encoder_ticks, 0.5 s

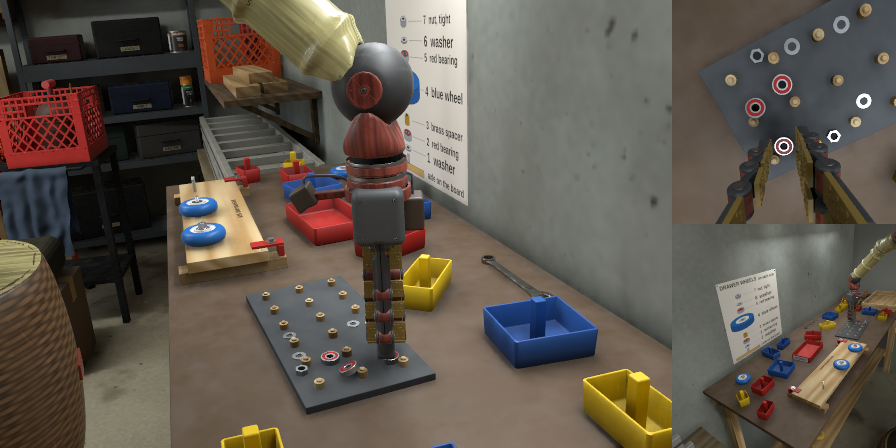R joints 37 27 29 77 0 47 -10, 547 -388 44, 0 0 -100, 46 89 0, 25. Torso joints 210. Base. Camera 274 -959 387, 35 88 -31, 92 -39 -7
2469,2353,2375,2924,2051,2586,1934,25,210,0,0,2048

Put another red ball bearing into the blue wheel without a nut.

2470,2361,2381,2923,2051,2572,1933,25,210,0,0,2048
